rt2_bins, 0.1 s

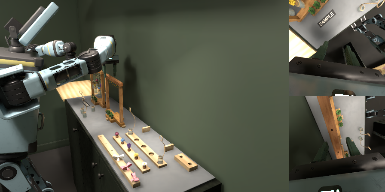R 517 50 296, 1 -1 -100, -100 3 -1, 52. L 348 362 236, -1 -1 -100, -76 -65 2, 51. Base. Camera 45 -1235 602, 46 83 -31, 87 -49 1

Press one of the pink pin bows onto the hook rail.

0 121 117 133 126 128 130 116 128 128 128 128 128 128 138 128 128 128
